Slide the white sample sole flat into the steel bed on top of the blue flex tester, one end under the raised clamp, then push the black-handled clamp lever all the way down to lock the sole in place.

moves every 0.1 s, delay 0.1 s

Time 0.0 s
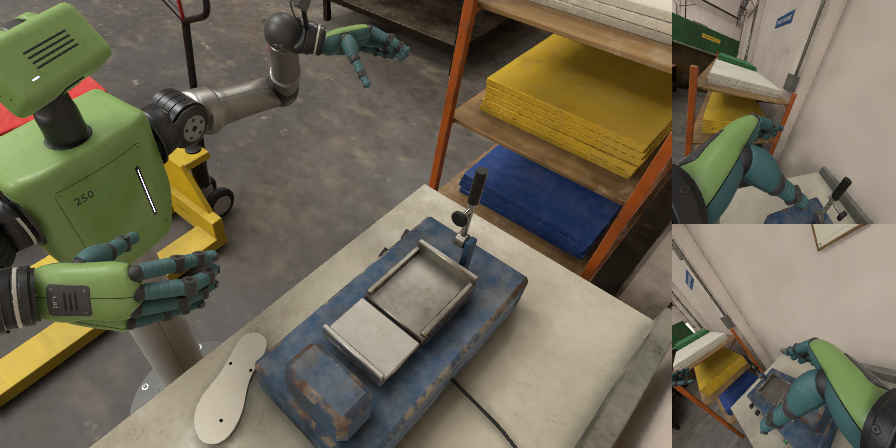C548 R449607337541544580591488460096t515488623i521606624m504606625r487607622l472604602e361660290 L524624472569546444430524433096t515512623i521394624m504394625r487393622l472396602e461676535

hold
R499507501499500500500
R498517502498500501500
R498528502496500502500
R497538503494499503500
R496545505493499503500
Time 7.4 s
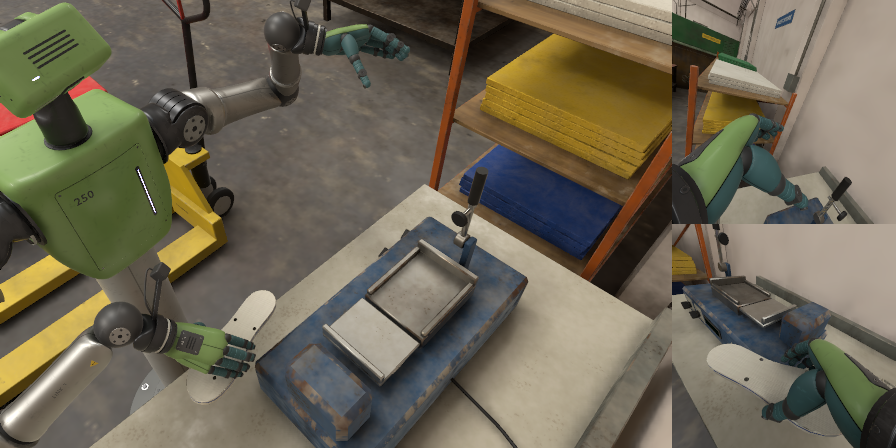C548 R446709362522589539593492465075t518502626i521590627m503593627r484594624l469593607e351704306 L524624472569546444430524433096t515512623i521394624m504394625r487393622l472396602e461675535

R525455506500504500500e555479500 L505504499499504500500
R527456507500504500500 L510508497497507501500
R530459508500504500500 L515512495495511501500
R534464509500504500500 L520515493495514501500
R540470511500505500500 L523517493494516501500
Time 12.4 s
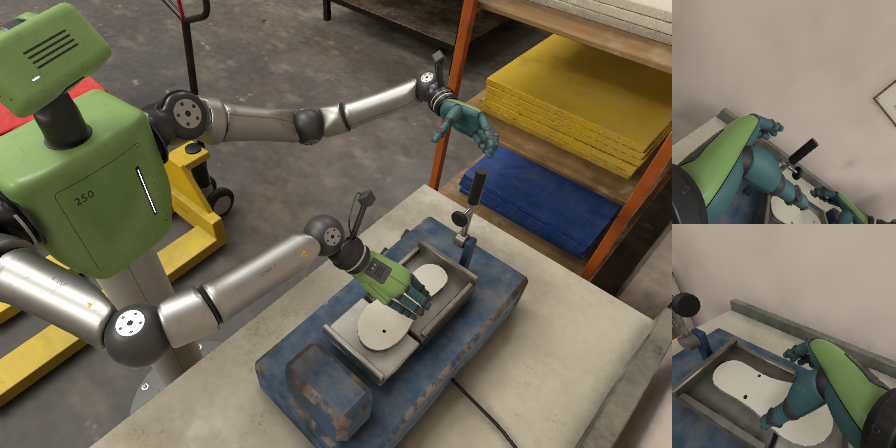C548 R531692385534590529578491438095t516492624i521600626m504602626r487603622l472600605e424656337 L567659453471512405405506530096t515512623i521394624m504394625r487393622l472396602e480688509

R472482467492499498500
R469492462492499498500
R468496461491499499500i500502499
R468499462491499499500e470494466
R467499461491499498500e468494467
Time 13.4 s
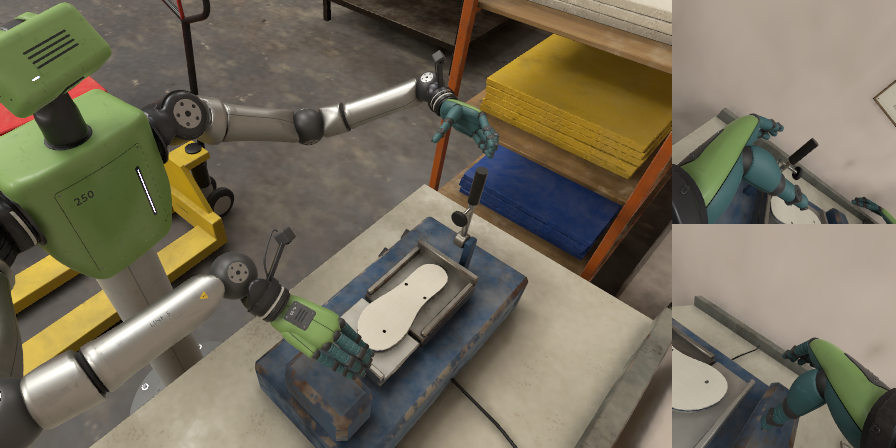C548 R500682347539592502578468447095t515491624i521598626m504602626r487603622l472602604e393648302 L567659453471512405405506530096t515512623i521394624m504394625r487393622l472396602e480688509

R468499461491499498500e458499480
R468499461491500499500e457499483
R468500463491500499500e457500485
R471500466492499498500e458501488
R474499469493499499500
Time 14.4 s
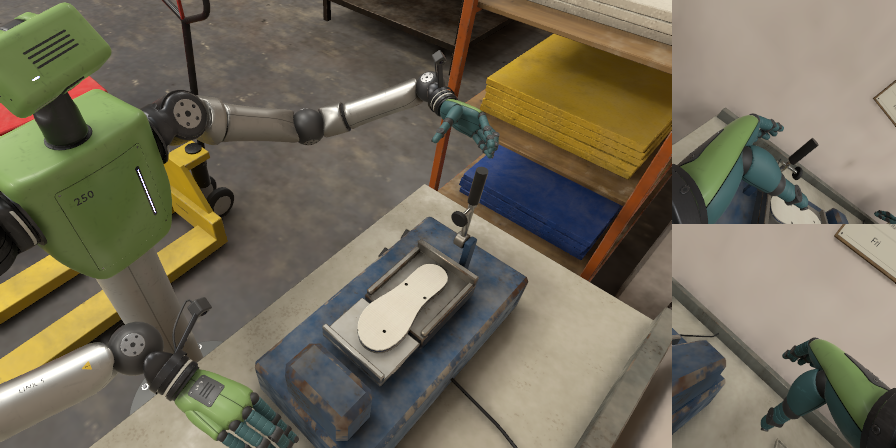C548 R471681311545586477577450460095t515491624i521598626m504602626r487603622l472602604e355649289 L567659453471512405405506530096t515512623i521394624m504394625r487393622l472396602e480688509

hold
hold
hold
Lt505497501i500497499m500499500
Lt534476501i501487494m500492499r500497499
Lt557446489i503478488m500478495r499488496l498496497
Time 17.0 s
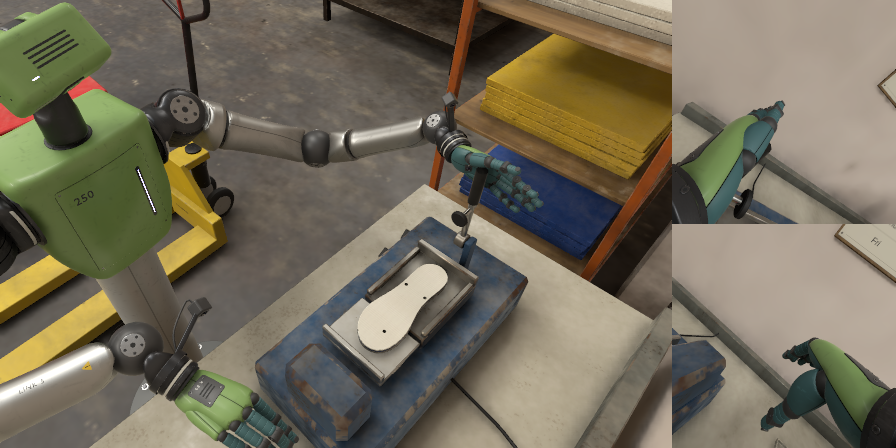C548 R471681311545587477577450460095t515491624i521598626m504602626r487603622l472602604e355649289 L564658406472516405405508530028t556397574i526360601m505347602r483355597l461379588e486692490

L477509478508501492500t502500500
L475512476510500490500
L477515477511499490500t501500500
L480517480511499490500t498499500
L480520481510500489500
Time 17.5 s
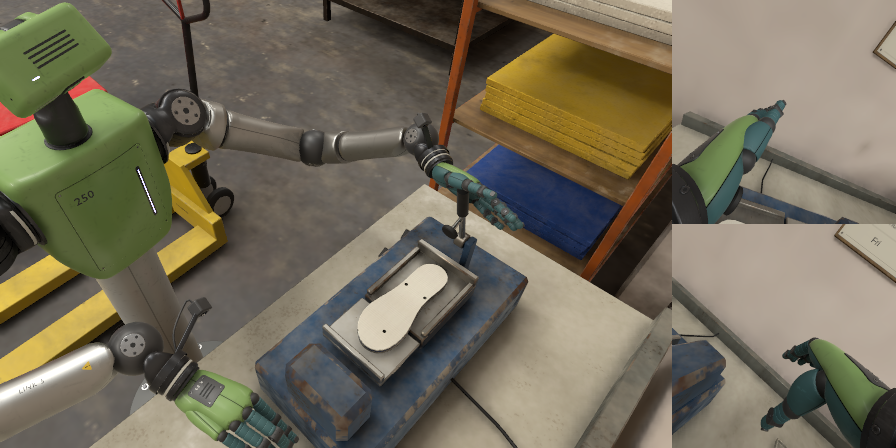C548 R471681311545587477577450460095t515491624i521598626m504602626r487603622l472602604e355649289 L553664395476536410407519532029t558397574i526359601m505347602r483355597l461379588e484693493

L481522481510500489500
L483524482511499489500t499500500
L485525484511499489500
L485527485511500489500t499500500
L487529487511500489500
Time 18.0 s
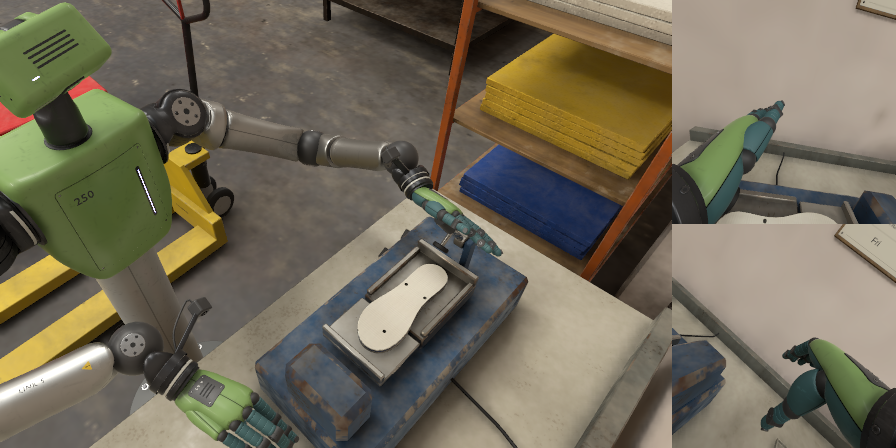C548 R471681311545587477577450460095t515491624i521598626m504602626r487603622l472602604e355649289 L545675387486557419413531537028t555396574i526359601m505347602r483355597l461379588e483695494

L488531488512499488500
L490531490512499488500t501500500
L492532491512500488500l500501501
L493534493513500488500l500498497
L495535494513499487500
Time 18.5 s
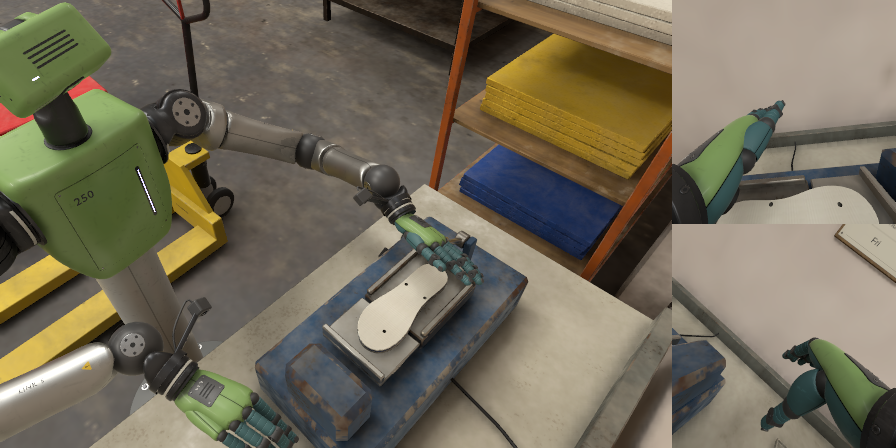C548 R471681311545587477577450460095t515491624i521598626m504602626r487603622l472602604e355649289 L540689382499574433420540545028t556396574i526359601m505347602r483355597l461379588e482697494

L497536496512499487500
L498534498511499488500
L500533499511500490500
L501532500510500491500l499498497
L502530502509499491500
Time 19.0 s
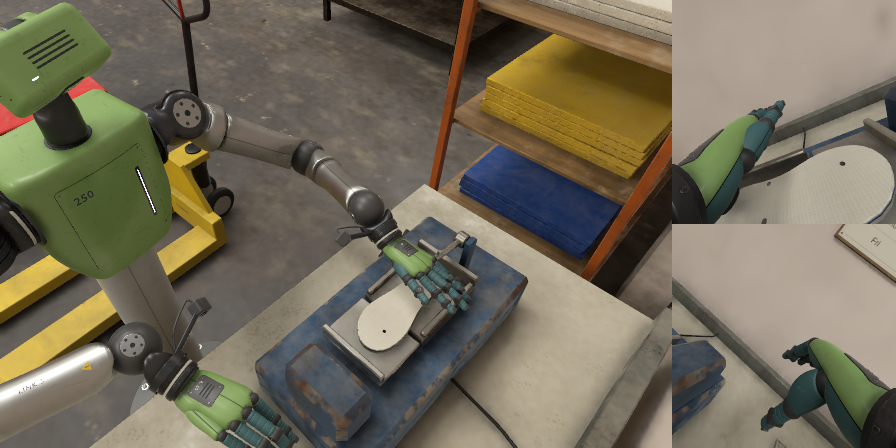C548 R471681311545587477577450460095t515491624i521598626m504602626r487603622l472602604e355649289 L539707381520586454431546556028t556396574i526359601m505347602r483355597l461379588e480701492

L503528502508499492500
L503526502506500494500
L502522502504500496500
L501521502
L500522501501499501500
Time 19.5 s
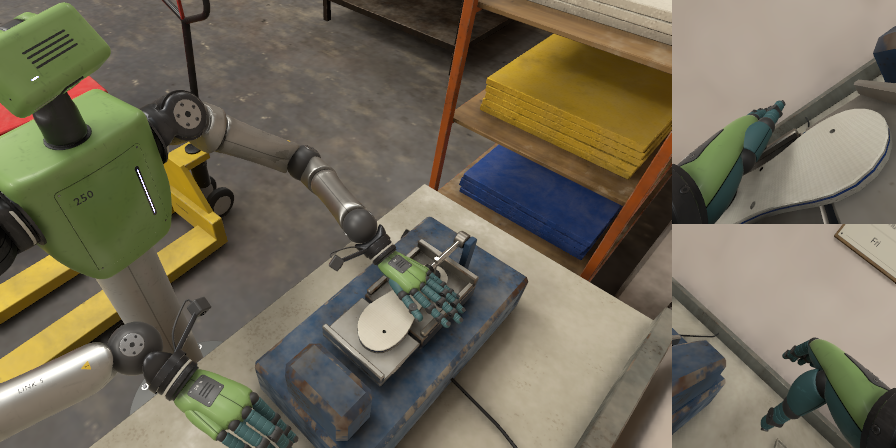C548 R471681311545587477577450460095t515491624i521598626m504602626r487603622l472602604e355649289 L540717381532588463437548561028t556396574i526359601m505347602r483355597l461380588e477705491

hold
L500521500
hold
hold
L500511500
L501500500
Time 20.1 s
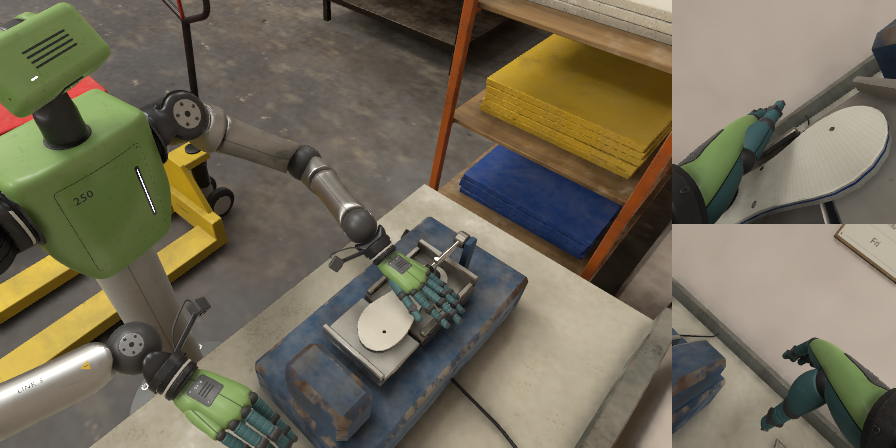C548 R471681311545586477577450460095t515491624i521598626m504602626r487603622l472602604e355649289 L540717382532588466437547562028t556396574i526359601m505347602r483355597l461380588e478704491

L500485502e504493504
L499470505e507488507
L493464514498500500500
L486467522
L479472530499500501500
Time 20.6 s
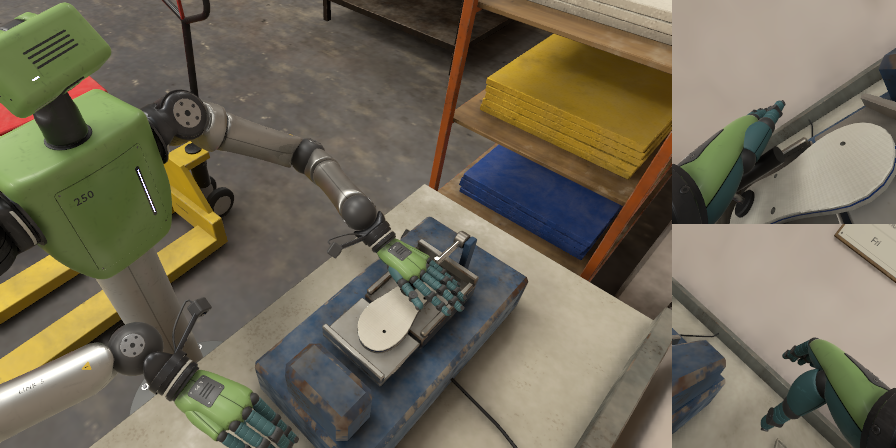C548 R471681311545587477577450460095t515491624i521598626m504602626r487603622l472602604e355649289 L539709383531588465436547561028t556396574i526359601m505347602r483355597l461380588e480700494

L474477535498500502500
L472480537
L473481538499500502500
L473481538499500502500
L474482536
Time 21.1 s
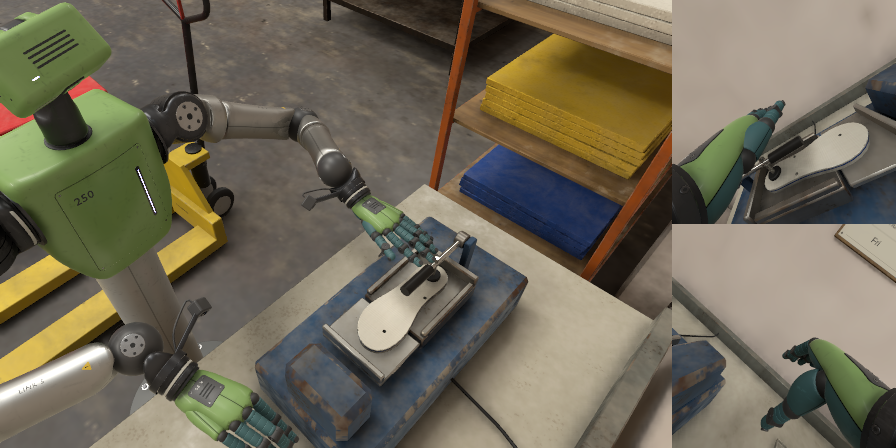C548 R471681311545587477577450460095t515491624i521598626m504602626r487603622l472602604e355649289 L526694401529588462436547560028t556396574i526359601m505347602r483355597l461380588e475688516

L479486527499500501500
L487490520e488444528
L490492514500500501500e492426520
L489493511e492406510
L488493512500501501500
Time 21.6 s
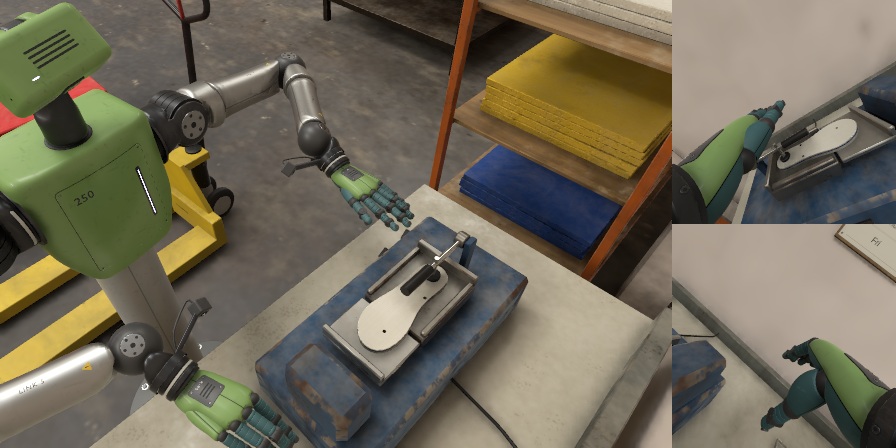C548 R471681311545587477577450460095t515491624i521598626m504602626r487603622l472602604e355649289 L515687417528587461435548559028t556396574i526359601m505347602r483355597l461380588e467657535

L490492516499500502500
L493495513
hold
hold
hold
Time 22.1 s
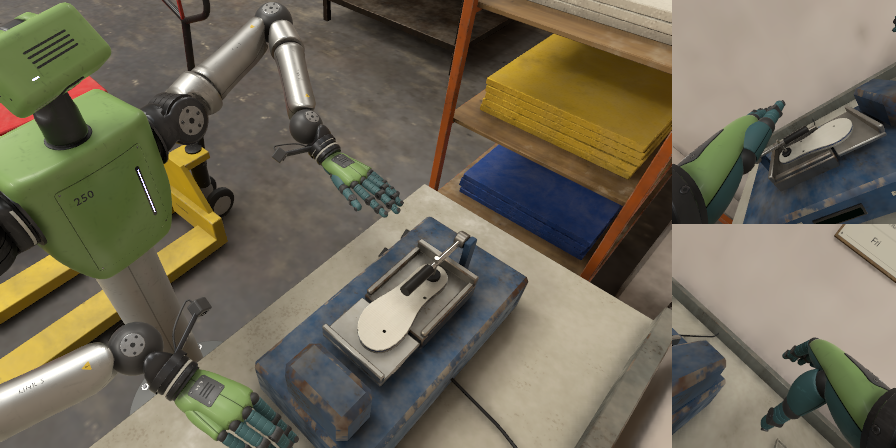C548 R471681311545587477577450460095t515491624i521598626m504602626r487603622l472602604e355649289 L510683422527588460434547559028t556396574i526359601m505347602r483355597l461380588e460631537

hold
hold
hold
hold
hold
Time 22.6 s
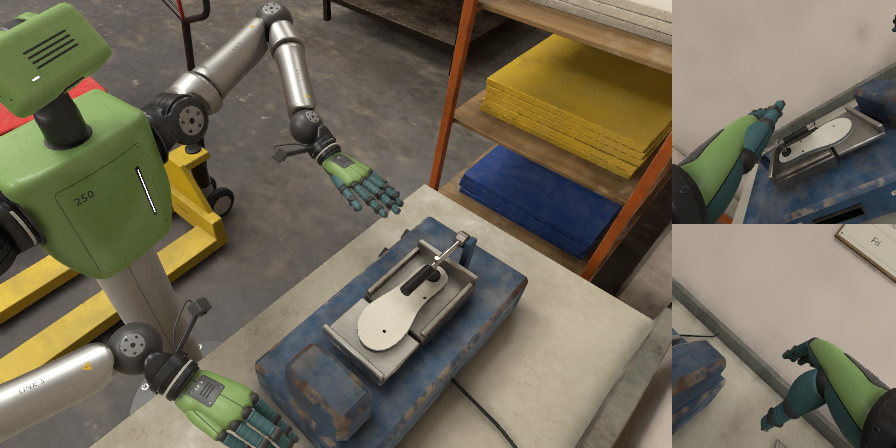C548 R471681311545587477577450460095t515491624i521598626m504602626r487603622l472602604e355649289 L510683422526588460434547559028t556396574i526359601m505347602r483355597l461380588e460631537

hold
hold
hold
hold
hold
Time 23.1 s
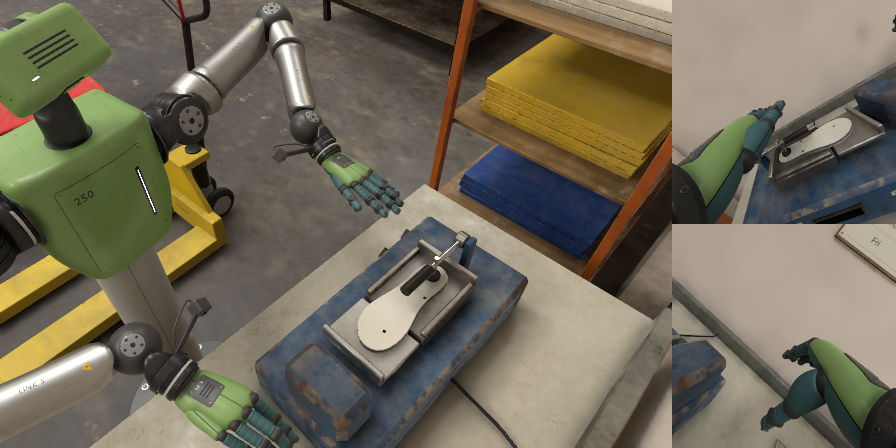C548 R471681311545587477577450460095t515491624i521598626m504602626r487603622l472602604e355649289 L510683422526588460434547559028t556396574i526359601m505347602r483355597l461380588e460631537

done
